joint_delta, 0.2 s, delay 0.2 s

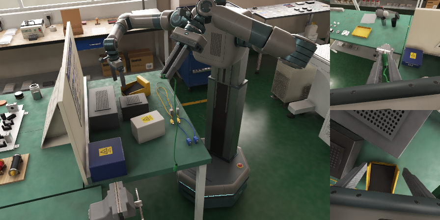R joints 32 81 -41 121 -98 89 49, 411 -483 137, -7 1 -100, -21 -98 0, 108. L joints 107 44 -76 111 -108 85 58, 696 192 530, 71 -12 -70, -16 -99 0, 16. Torso joints 812. Base. Camera 1314 755 968, -59 -56 -58, -66 75 -4

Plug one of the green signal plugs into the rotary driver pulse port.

L500500500500500500500484 B500500500
